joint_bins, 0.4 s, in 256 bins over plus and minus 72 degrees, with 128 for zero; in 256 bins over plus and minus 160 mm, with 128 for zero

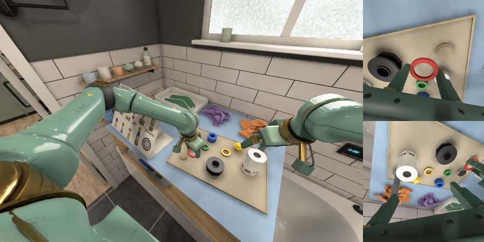R joints 107 32 -99 110 101 -77 70, 497 -61 1119, 38 25 -89, -55 83 0, 110. L joints 95 42 -111 108 95 -72 67, 469 173 961, 18 -10 -98, 40 92 -2, 57. Torso joints 395. Base. Camera 122 42 1444, 68 38 -63, 49 -87 0

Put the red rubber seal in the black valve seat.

128 128 128 128 128 128 128 255 127 105 131 118 131 124 141 109 128 128 128 128
